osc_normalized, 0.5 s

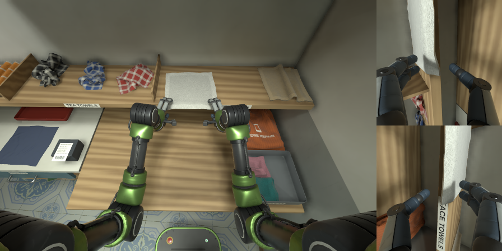R 632 -116 348, 86 23 -46, 44 12 89, 57, tips 0 -28 146, 12 47 146, -12 47 146. L 635 97 348, 85 -27 -46, -44 14 -89, 60, tips 0 28 146, 12 -50 147, -12 -47 146. Base. Head 0 54. Camera 107 0 968, 58 0 -82, 0 -100 0

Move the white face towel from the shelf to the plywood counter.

[0.021, 0.001, 0.037, 0.000, 0.000, 0.000, 0.24, 0.000, 0.046, 0.000, 0.000, 0.000, 0.000, 0.000, 0.000, 0.000, 0.017, -0.007, 0.036, 0.000, 0.000, 0.000, 0.22, 0.000, -0.055, 0.000, 0.000, 0.000, 0.000, 0.000, 0.000, 0.000, 0.000, 0.000, 0.000, 0.000, 0.000]
